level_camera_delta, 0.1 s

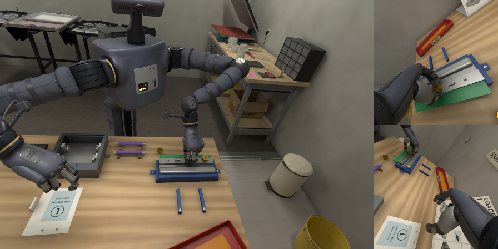R -282 470 296, 1 100 0, 100 -1 -8, 62, tips 15 8 125, 24 86 125, 6 86 125, -10 40 66, -22 39 60. L 82 603 544, 0 100 1, -30 -1 95, 19, tips 16 -30 124, 23 -64 125, 6 -65 125, -9 -40 58, -21 -40 53. Base. Camera 670, 8 61 78, 99 -13 0

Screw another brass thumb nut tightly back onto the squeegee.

R500500500500500500501t500500500i500500500m500500500r500500500l500500500 L501500500499547501485t500488497i500505499m500506498r500499499l500500499
